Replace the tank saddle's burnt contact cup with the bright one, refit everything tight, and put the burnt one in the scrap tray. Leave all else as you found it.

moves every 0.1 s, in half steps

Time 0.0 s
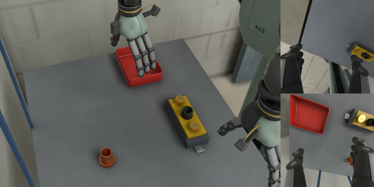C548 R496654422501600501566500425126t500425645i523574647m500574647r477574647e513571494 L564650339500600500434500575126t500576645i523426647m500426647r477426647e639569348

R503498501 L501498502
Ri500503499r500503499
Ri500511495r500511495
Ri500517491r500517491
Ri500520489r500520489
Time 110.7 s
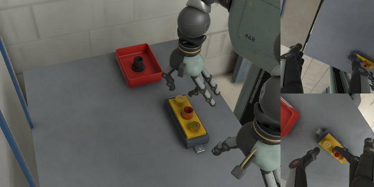C548 R534670406500600500593500463039t500471645i523599633m500527646r477596635e497579468 L559650326500600500430500572126t500576645i523426647m500426647r477426647e634569339

R502448503r500504497e526460522
R502454503e528460521
R501464502r500504496e520474514
R500472500
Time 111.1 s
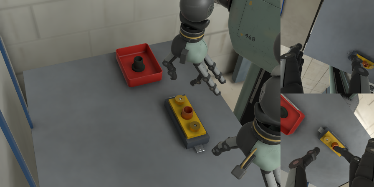C548 R534660406500600500593500463039t500471645i523602630m500527646r477599632e502571473 L560650326500600500430500572126t500576645i523426647m500426647r477426647e634569339

R501486502r500504496
hold
Rr500504496
hold
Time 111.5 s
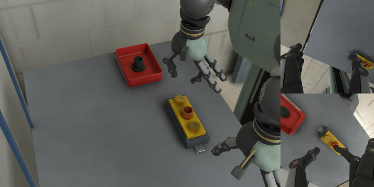C548 R534658406500600500593500463039t500471645i523602630m500527646r477599633e503570473 L559650326500600500430500572126t500576645i523426647m500426647r477426647e634569339

hold
hold
hold
Rr500504496
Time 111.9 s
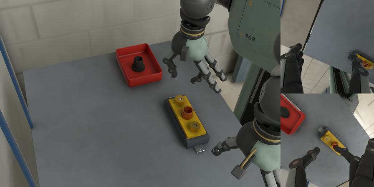C548 R534658406500600500593500463039t500471645i523602630m500527646r477598633e503570473 L559650326500600500430500572126t500576645i523426647m500426647r477426647e634569339

R501498502
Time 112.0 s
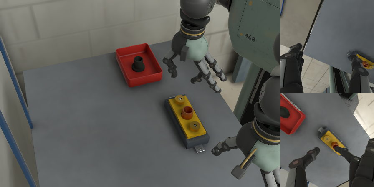C548 R534658406500600500593500463039t500471645i523602630m500527646r477598633e503570473 L559650326500600500430500572126t500576645i523426647m500426647r477426647e634569339

hold
hold
Rr500504496
hold
hold
Rr500506494
hold
hold
Rr500504496
hold
hold
hold
hold
Rr500504496
hold
hold
hold
Rr500504496
hold
hold
hold
Rr500506494
hold
Rr500504496
Rr500504496
hold
Rr500504496
hold
hold
hold
Rr500504496
hold
hold
hold
Rr500504496
hold
hold
hold
Rr500504496
hold
hold
hold
hold
Rr500504496
hold
hold
hold
Rr500504497
hold
hold
Rr500504496
hold
Rr500504497
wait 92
done
